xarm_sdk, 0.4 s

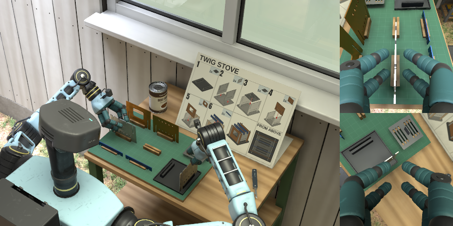R 528 -141 152, 38 32 -87, 80 -58 14, 15, tips 19 -16 131, 19 16 131, -19 16 131, -19 -16 131. L 559 230 81, 3 -79 -61, -100 -1 -4, 20, tips 19 18 131, 19 -18 131, -19 -18 131, -19 18 131. Base. Camera -581 -732 1415, 63 41 -65, 56 -83 2
right.set_servo_cartesian([527.7, -140.5, 152.0, 170.9, -28.2, 58.5])
right.set_gripper_position(115)
right.move_thumb(18.6, -15.6, 131.4)
right.move_index(18.6, 15.7, 131.1)
right.move_middle(-18.6, 15.6, 131.3)
right.move_ring(-18.6, -15.8, 130.9)
left.set_servo_cartesian([559.3, 229.9, 81.2, -176.1, -52.2, -92.5])
left.set_gripper_position(154)
left.move_thumb(18.6, 18.1, 131.0)
left.move_index(18.6, -18.3, 131.3)
left.move_middle(-18.6, -18.3, 131.3)
left.move_ring(-18.6, 18.3, 131.3)
base.move(0.0, 0.0, 0.0)

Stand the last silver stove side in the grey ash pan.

right.set_servo_cartesian([538.0, -156.5, 155.7, 176.4, -18.9, 80.1])
right.move_middle(-18.6, 15.7, 131.2)
right.move_ring(-18.6, -16.2, 130.9)
left.set_servo_cartesian([559.2, 230.1, 81.2, -176.2, -52.3, -92.5])
left.set_gripper_position(157)
left.move_thumb(18.6, 18.5, 130.9)
left.move_index(18.6, -18.4, 131.3)
left.move_middle(-18.6, -18.4, 131.3)
left.move_ring(-18.6, 18.4, 131.2)
base.move(0.0, -0.1, 0.0)
